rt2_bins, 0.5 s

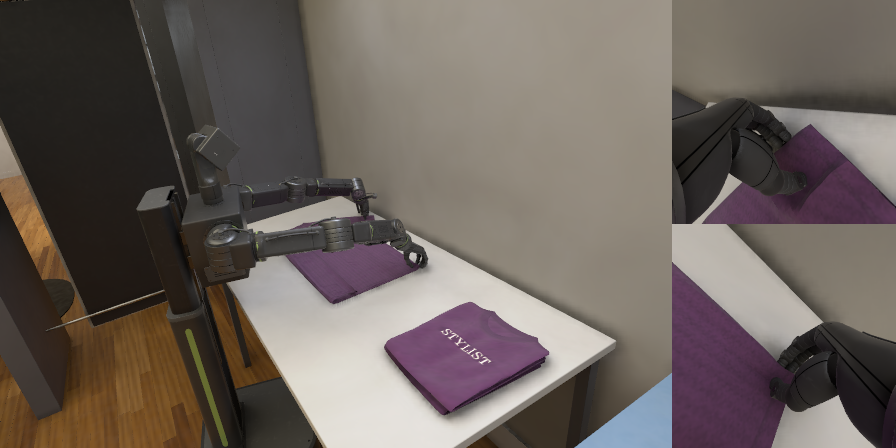R 687 -25 12, -3 -1 -100, 97 25 -3, 12, tips 14 33 101, 18 54 103, 3 60 104, -10 59 102, -23 61 92. L 667 499 13, 0 -2 -100, -41 -91 2, 38, tips 12 -14 105, 18 -64 106, 3 -64 105, -10 -64 102, -23 -66 92. Base. Camera 192 -1273 804, 17 90 -41, 96 -23 -12

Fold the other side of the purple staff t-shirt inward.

0 124 127 127 128 128 128 178 126 119 131 128 131 130 128 127 129 128 129 128 128 129 128 126 124 127 128 128 128 239 130 107 123 128 138 126 128 132 126 128 132 128 128 132 128 128 128 128
